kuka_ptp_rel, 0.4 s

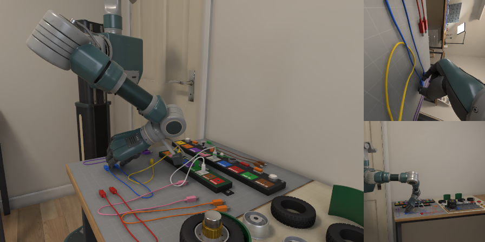R joints 91 45 -127 99 -72 106 -36, 321 -252 13, -68 24 -69, -33 -94 -1, 6, tips 15 32 124, 15 62 125, 6 43 74, -10 40 66, -21 39 59. Torso joints 638. Base. Camera 810 -708 293, -50 84 -21, 86 52 3

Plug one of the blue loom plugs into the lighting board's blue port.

GRIP(0.0)
SET_thumb({thumb_x 0.0, thumb_y 2.6, thumb_z -0.4})
SET_index({index_x 0.5, index_y -2.1, index_z -0.3})
SET_middle({middle_x 0.2, middle_y 0.0, middle_z -5.0})
SET_ring({ring_x 0.1, ring_y 0.0, ring_z -5.0})
SET_little({little_x 0.5, little_y 0.0, little_z -2.9})
